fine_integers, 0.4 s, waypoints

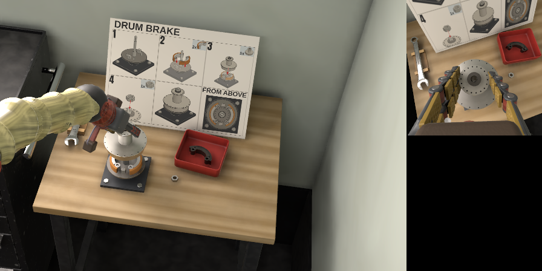R 595 63 188, 55 6 -84, 10 -99 -1, 51. Base. Camera -323 -588 1447, 60 28 -75, 49 -87 7
59470,6348,18798,-29729,-1491,-8895,5111,0,0,0

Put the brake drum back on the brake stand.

59454,6383,18346,-29725,-1490,-8902,4153,-3,0,0
